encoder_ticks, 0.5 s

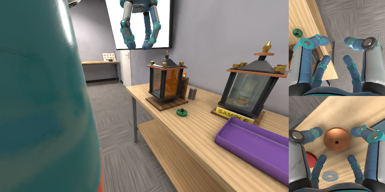R joints 48 80 -72 97 83 -62 26, 406 -467 793, 0 0 -100, 100 5 0, 69, tips 0 -42 123, 41 0 123, 0 41 123, -40 0 123. L joints 70 97 -40 139 -62 97 -90, 272 329 1095, 0 1 -100, -90 -44 -1, 41, tips 0 27 123, 27 0 123, 0 -27 123, -27 0 123. Torso joints 448. Base. Head 57 24. Camera 126 78 1075, 49 77 -41, 84 -54 0
2590,2954,1227,3151,2996,1342,2349,69,0,-42,123,41,0,123,0,41,123,-40,0,123,2846,3152,1597,3627,1347,3155,1023,41,0,27,123,27,0,123,0,-27,123,-27,0,123,448,0,0,2048,2699,2323

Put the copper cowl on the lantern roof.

2570,2925,1220,3113,2982,1366,2337,68,0,-41,123,41,0,123,0,41,123,-42,0,124,2847,3149,1597,3626,1346,3156,1025,41,0,27,123,27,0,123,0,-28,124,-27,0,123,448,0,0,2048,2698,2323
